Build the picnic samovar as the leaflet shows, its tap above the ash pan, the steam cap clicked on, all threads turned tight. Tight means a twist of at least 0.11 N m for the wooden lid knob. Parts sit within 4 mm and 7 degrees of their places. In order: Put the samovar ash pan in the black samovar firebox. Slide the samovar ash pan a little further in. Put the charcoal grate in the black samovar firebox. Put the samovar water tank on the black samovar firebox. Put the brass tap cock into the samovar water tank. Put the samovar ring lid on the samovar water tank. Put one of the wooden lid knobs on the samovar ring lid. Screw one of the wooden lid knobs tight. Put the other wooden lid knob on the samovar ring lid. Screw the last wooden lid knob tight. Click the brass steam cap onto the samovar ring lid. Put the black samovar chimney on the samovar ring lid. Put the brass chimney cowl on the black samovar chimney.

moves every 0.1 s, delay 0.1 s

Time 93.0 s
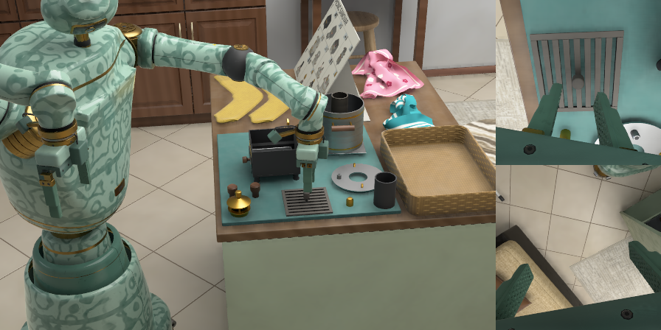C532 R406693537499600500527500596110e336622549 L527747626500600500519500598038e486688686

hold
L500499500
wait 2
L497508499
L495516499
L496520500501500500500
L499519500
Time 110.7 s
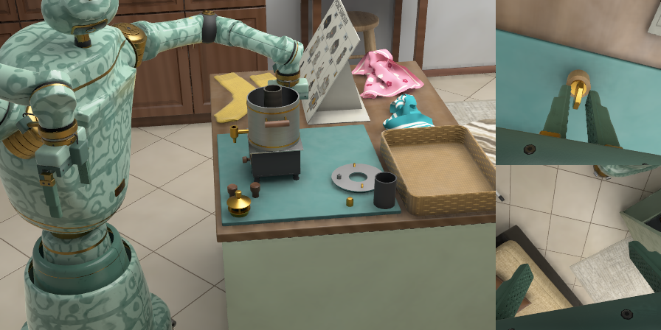C532 R406693537499600500527500596110e336622549 L518750715499600499600501508019e461689759

hold
L500499500500500499481
hold
L499500500
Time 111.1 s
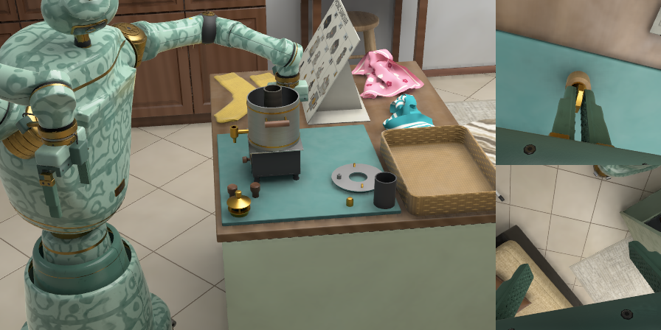C532 R406693537499600500527500596110e336622549 L518750715500600499600500508005e461689759

hold
hold
hold
L500490500
L498480500
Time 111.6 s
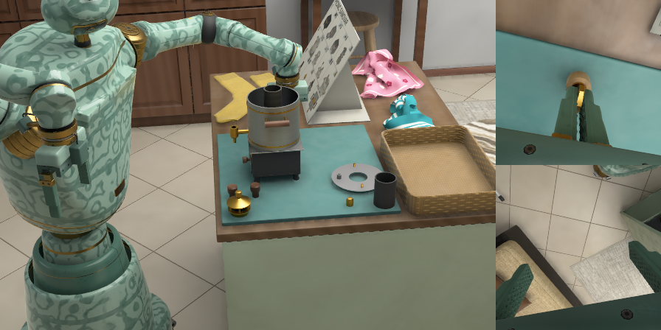C532 R406693537499600500527500596110e336622549 L518748715500600499600500508005e461689759

L492477498
L485477496
L475471493500500501500
L465465488
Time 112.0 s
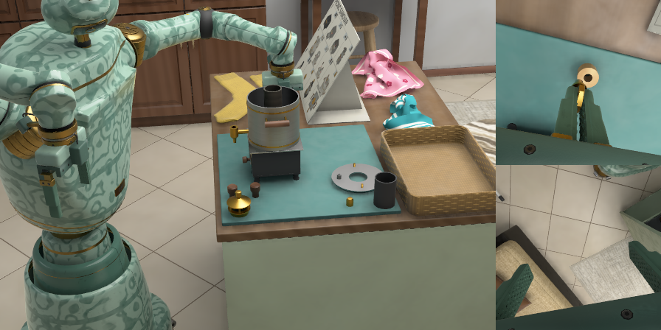C532 R406693537499600500527500596110e336622549 L509735712501600499600499508005e458685762

L460462482
L459462477
L461464470
L464467465
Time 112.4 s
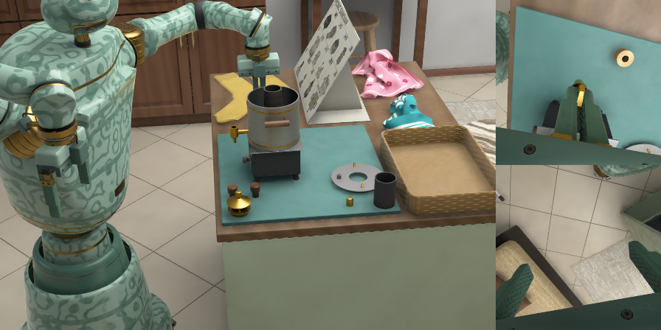C532 R405693537499600500527500596110e336622549 L494721702501600499600499508005e457679763

L468470458
L473475453
L479480447
L486485446
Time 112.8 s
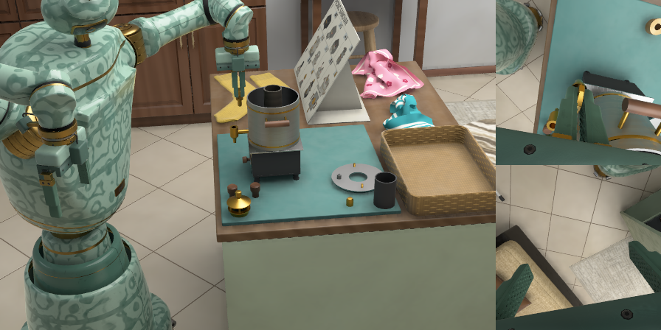C532 R406693537499600500527500596110e337622549 L483710682501600499600499508005e469672751

L492490451
L496496462
L499502477
L500505489
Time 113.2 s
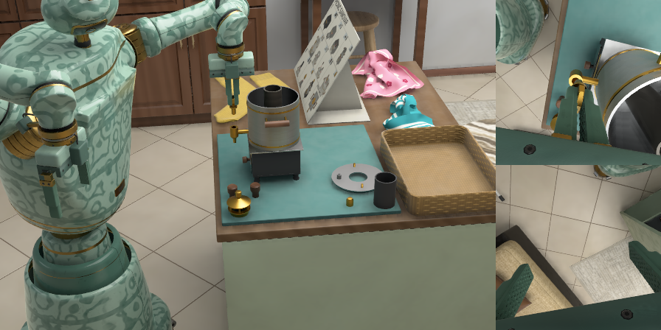C532 R406694537499600500527500596110e337622549 L482708665500600499600500508005e479668736

L500505496
L500503499
hold
hold
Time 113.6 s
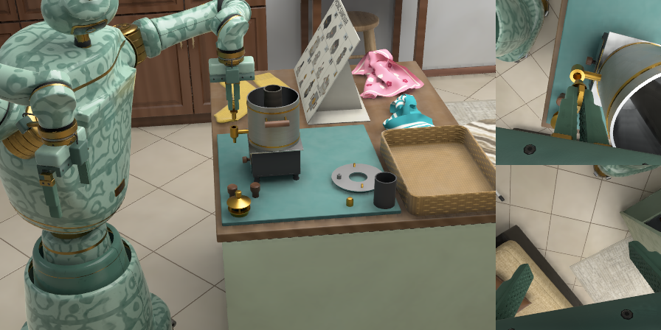C532 R406693537499600500527500596110e336622549 L482710664500600498600500508005e479669735

L499500500
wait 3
L499500500500501500500
L499502499500502500500
L499504499
L499505500
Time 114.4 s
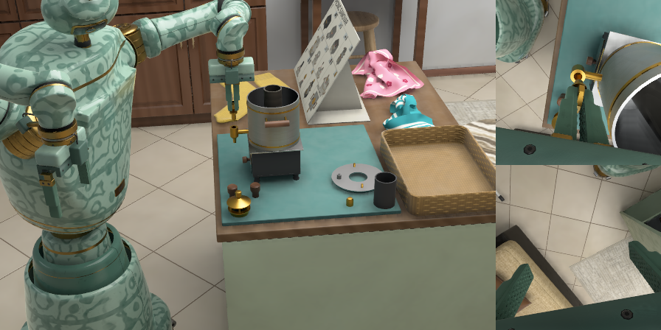C532 R406693537499600500527500596110e336622549 L481711664500600499600500506005e479670735

L499505500
L499504500
L499504500
L500505500
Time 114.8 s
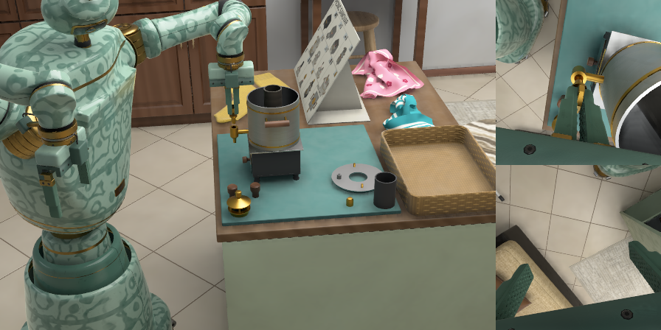C532 R406693537499600500527500596110e336622549 L481713663500600499600500506005e480671735

L500505501
L500504501
L499504500
L499505500
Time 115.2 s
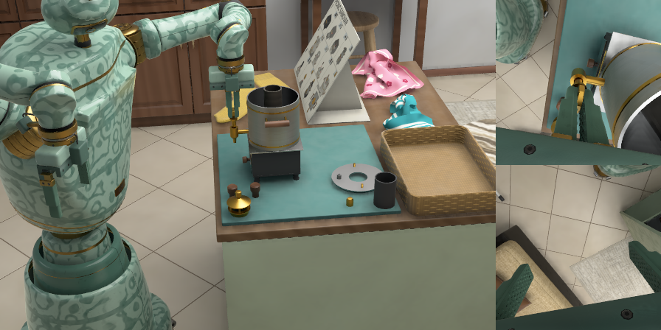C532 R406693537499600500527500596110e336622549 L481715664500600499600500506005e480673735

L500505500
L500504500
L499504500
L499505500
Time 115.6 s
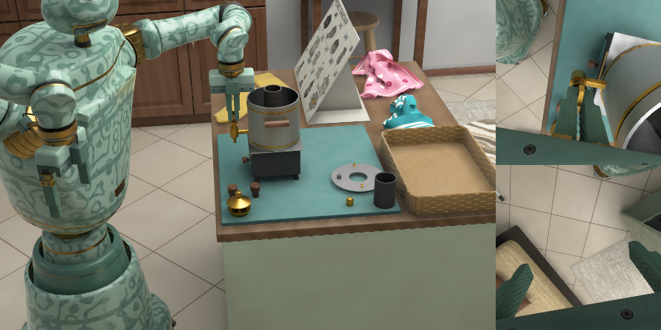C532 R406693537499600500527500596110e336622549 L481718664500600499600500506005e480674735

L500505500
L500504500
L500504500e500507500
L500505500
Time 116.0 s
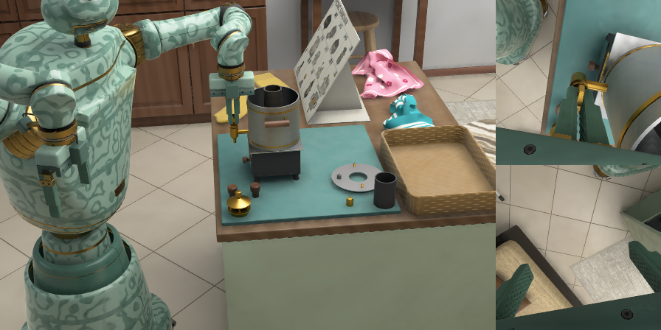C532 R406693537499600500527500596110e336622549 L481720664500600499600500506005e480677735

L499504500
L500499500
hold
hold
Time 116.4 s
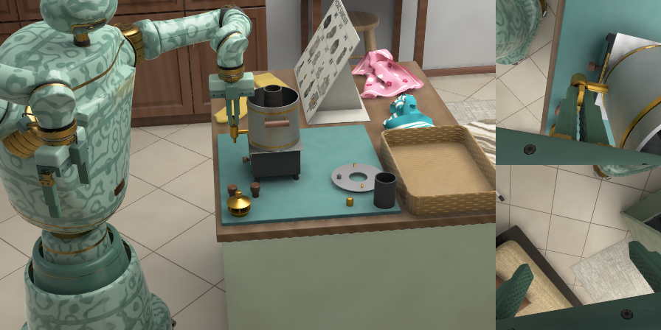C532 R406694537499600500527500596110e337622549 L481720664500600499600500506005e480677735

hold
hold
hold
L499500500500500500514
hold
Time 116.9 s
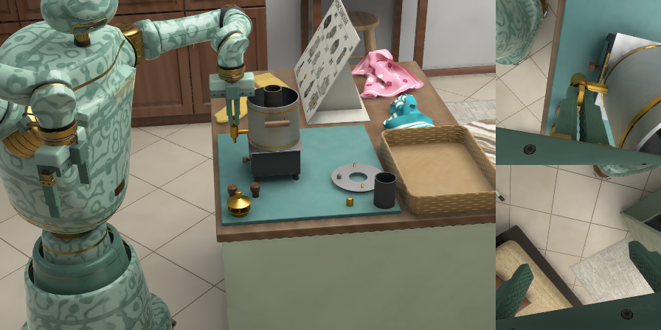C532 R406693537499600500527500596110e336622549 L481720664500600499600500506006e480677735

hold
hold
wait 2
L500490500
L500481501
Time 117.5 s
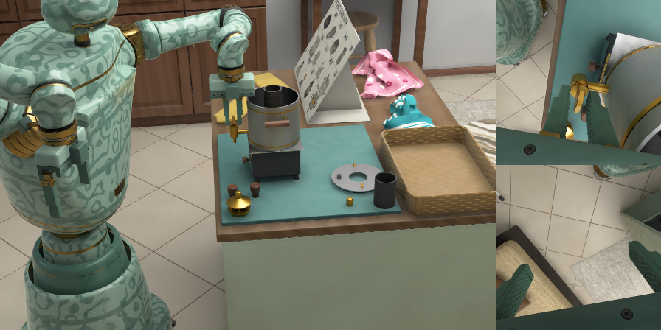C532 R406693537499600500527500596110e337622549 L481718663500600499600500506019e480676735

L499480504
L499484510
L500483521501500500500
L501481533
